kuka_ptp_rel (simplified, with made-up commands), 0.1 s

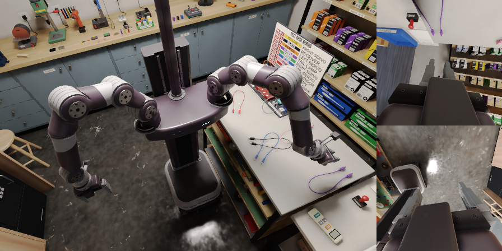R joints 60 27 28 103 0 22 -60, 238 -499 121, 0 0 -100, 0 -100 0, 94. L joints 21 44 21 86 79 -43 145, 504 515 168, 19 79 -59, -97 24 1, 25. Torso joints 774. Base. Camera 711 -175 978, -61 17 -78, 36 93 -8

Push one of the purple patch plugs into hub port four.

R: PTP_REL {A1 -0.07, A2 -0.06, A3 0.01, A4 0.06, A5 -0.05, A6 -0.01, A7 0.11}
L: PTP_REL {A1 1.08, A2 2.08, A3 -0.39, A4 -2.11, A5 -0.55, A6 0.57, A7 -0.54}
L: GRIP(45.7)
